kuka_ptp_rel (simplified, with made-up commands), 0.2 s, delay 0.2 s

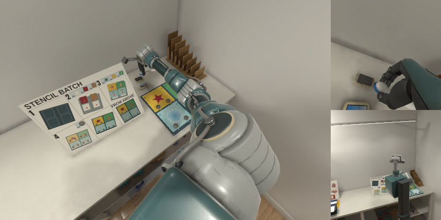R joints 38 40 -17 61 24 -61 28, 654 -474 79, 0 -1 -100, 85 -52 1, 16, tips 16 28 125, 24 59 126, 6 59 125, -10 43 56, -22 42 51. Torso joints 764. Base. Head -49 57. Camera 101 -57 672, 35 -41 -84, -76 -66 0

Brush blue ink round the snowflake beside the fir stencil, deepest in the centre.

PTP_REL {A1 -11.91, A2 7.43, A3 6.01, A4 6.65, A5 10.30, A6 3.02, A7 -5.74}
GRIP(0.0)
SET_index({index_x 0.1, index_y -1.2, index_z -0.4})
